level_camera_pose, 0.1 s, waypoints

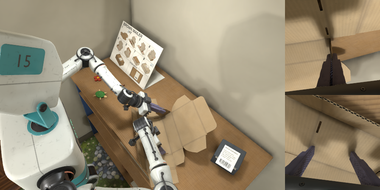R 79 961 503, 33 93 15, -42 0 91, 94. L 111 913 683, 77 62 13, -16 0 99, 2. Base. Camera 979, 0 75 66, 100 0 0
R520740376533593515458500591094 L528728421577562513484500599002 B500500500

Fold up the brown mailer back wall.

R520744375531594514457500590095 L525729420589544514484500599000
